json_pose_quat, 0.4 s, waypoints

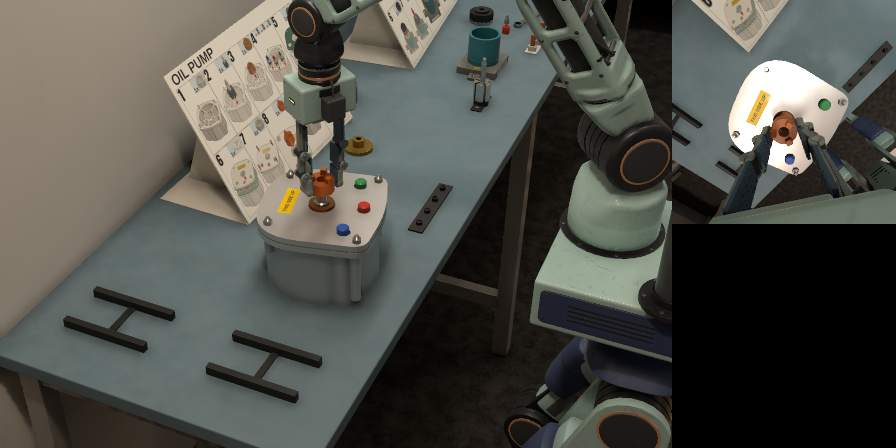R 482 35 186, 0 -1 -100, -57 -82 0, 41. Base. Camera -125 1283 1101, 34 -73 -59, -91 -42 -1
{"arm": {"position": [0.482, 0.035, 0.186], "rotation": [0.002, 0.955, -0.298, 0.003], "gripper": 0.041}, "base": [0.000, 0.000, 0.000]}

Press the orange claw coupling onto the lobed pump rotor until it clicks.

{"arm": {"position": [0.482, 0.035, 0.175], "gripper": 0.032}}
